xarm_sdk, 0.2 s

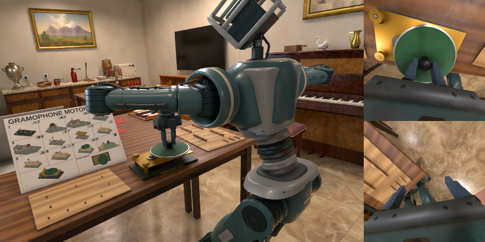R 268 -370 975, -1 0 -100, -57 -82 0, 101. L 328 182 906, 1 0 -100, -9 -100 0, 33. Base. Camera -441 705 1272, 76 -59 -28, -63 -78 -6
right.set_servo_cartesian([268.1, -370.4, 974.6, 179.8, 0.3, -35.0])
right.set_gripper_position(777)
left.set_servo_cartesian([328.3, 182.4, 906.1, -179.8, -0.3, -4.9])
left.set_gripper_position(252)
base.move(0.0, 0.0, 0.0)

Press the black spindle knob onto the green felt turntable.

right.set_servo_cartesian([267.8, -370.4, 974.1, 179.8, 0.3, -35.0])
left.set_servo_cartesian([327.8, 182.6, 906.7, -180.3, 0.1, -4.9])
left.set_gripper_position(289)
base.move(0.0, -0.1, 0.0)
